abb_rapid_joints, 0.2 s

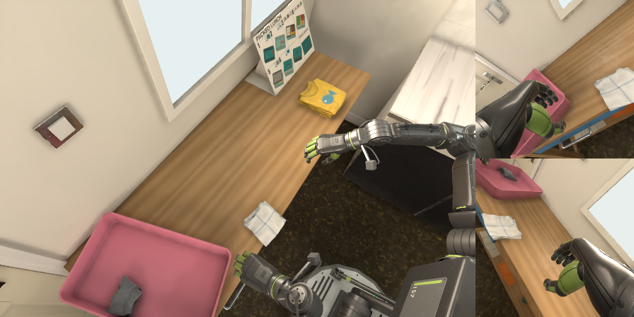R joints 110 71 -100 109 91 -50 10, 504 -264 164, 15 8 -98, 85 50 17, 41, tips 15 19 125, 21 75 125, 4 75 125, -13 75 122, -28 77 109. L joints 130 44 -124 125 62 -63 90, 483 160 155, 18 -1 -98, -98 -1 -18, 43, tips 15 -18 124, 21 -76 125, 4 -76 125, -13 -76 122, -27 -78 109. Torso joints 286. Base. Camera 456 265 980, 30 -39 -87, -80 -60 -1
T_ROB_R: MoveAbsJ [110.0,70.9,-100.1,109.4,91.1,-49.8,10.5], vmax, fine, tool0;
T_ROB_R: g_MoveTo 41.5;
T_ROB_R: Set_thumb [15.2,18.7,124.5];
T_ROB_R: Set_index [21.0,75.3,125.3];
T_ROB_R: Set_middle [4.3,75.0,125.5];
T_ROB_R: Set_ring [-12.7,75.3,121.6];
T_ROB_R: Set_little [-27.5,77.4,108.8];
T_ROB_L: MoveAbsJ [130.1,44.4,-123.6,124.7,61.6,-62.5,89.5], vmax, fine, tool0;
T_ROB_L: g_MoveTo 42.6;
T_ROB_L: Set_thumb [15.1,-18.1,124.3];
T_ROB_L: Set_index [21.0,-75.6,125.1];
T_ROB_L: Set_middle [3.8,-75.7,125.1];
T_ROB_L: Set_ring [-12.8,-75.8,121.8];
T_ROB_L: Set_little [-27.4,-77.9,109.5];
Set_torso [285.5];
Set_base [0.0,0.0,0.0];

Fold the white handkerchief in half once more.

T_ROB_R: MoveAbsJ [110.1,71.0,-100.1,109.5,91.1,-49.9,10.5], vmax, fine, tool0;
T_ROB_R: Set_thumb [15.2,18.8,124.5];
T_ROB_R: Set_index [21.0,75.2,125.3];
T_ROB_R: Set_little [-27.5,77.6,108.8];
T_ROB_L: MoveAbsJ [130.2,44.5,-123.6,124.9,61.7,-62.6,89.5], vmax, fine, tool0;
T_ROB_L: g_MoveTo 42.7;
T_ROB_L: Set_thumb [15.3,-18.3,124.3];
T_ROB_L: Set_index [20.9,-76.2,125.3];
T_ROB_L: Set_middle [3.8,-75.9,125.0];
T_ROB_L: Set_little [-27.4,-78.1,109.5];
Set_base [1.0,-0.7,0.0];
